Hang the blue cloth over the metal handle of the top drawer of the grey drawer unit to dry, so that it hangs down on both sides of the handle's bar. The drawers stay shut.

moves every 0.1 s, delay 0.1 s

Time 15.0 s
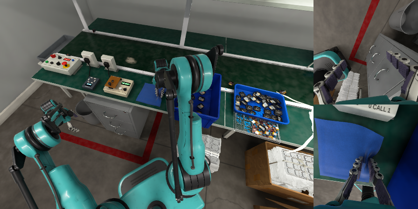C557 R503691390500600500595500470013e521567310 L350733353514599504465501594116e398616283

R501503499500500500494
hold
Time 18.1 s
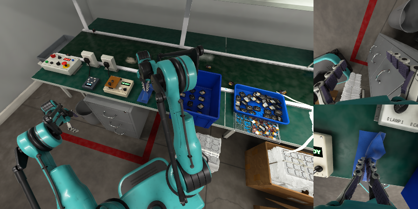C558 R479685398500600500595500470004e512570312 L349735354513599504469500595116e397618283

hold
hold
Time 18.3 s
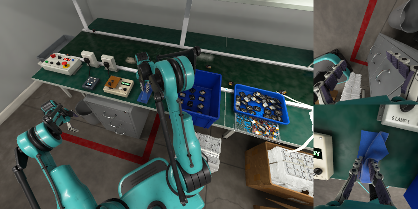C558 R478687398500600500595500470025e511572314 L349735354513599504469500595116e397618283

R500498500500500500519
hold
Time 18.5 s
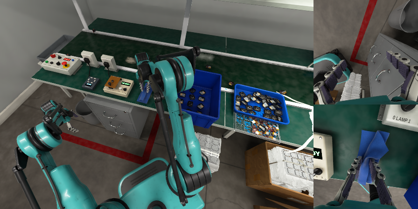C558 R478687398500600500595500470029e510572314 L349735354513599504469500595116e397618283

hold
R501498499
